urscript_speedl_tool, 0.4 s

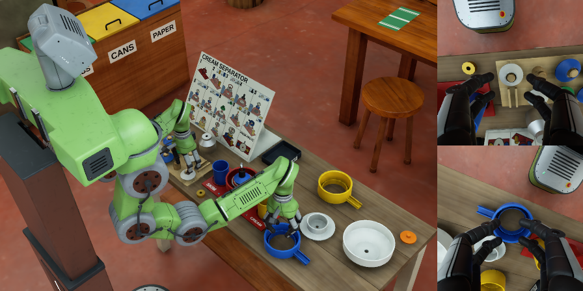R 107 1314 1028, 0 100 0, -91 0 42, 30, tips 19 -23 146, 18 23 147, -18 23 147, -18 -23 146. L -216 1358 1383, 0 100 0, -59 0 81, 54, tips 18 35 147, 18 -35 146, -18 -35 146, -18 34 146. Base. Camera 2174, -5 68 74, 100 7 0

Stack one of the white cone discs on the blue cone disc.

speedl(in_tool([0.000, 0.000, 0.000, 0.00, 0.00, 0.00]), a=5) # right
rq_move(195) # right
set_thumb([0.000, 0.000, 0.000]) # right
set_index([0.000, 0.000, 0.000]) # right
set_middle([0.000, 0.000, 0.000]) # right
set_ring([0.000, 0.000, 0.000]) # right
speedl(in_tool([0.001, 0.005, 0.012, 0.00, 0.00, -0.03]), a=5) # left
rq_move(146) # left
set_thumb([0.000, 0.000, 0.000]) # left
set_index([0.000, 0.000, 0.000]) # left
set_middle([0.000, 0.000, 0.000]) # left
set_ring([0.000, 0.000, 0.000]) # left
set_base([0.000, 0.000, 0.000])
